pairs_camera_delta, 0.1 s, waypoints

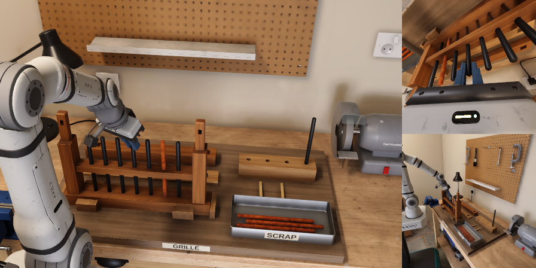R -184 27 1255, 21 52 82, -85 -31 42, 12. Camera 1001, 1 -81 -58

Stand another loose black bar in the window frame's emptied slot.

position x=+0 y=+0 z=+0 rotation rx=-0.2 ry=-0.1 rz=+0.2 grip=+10
